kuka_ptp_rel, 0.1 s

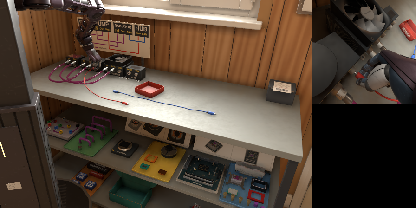R joints 74 45 -117 68 -101 64 -23, 495 -347 42, 24 24 -94, -50 -80 -34, 7, tips 12 29 104, 16 49 105, 5 48 105, -9 36 47, -18 35 43. Torso joints 733. Base. Camera -996 -315 592, 85 -23 -48, -25 -97 2

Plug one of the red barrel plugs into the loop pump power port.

PTP_REL {A1 -0.03, A2 -0.03, A3 0.01, A4 -0.09, A5 0.04, A6 -0.02, A7 -0.07}
GRIP(0.0)
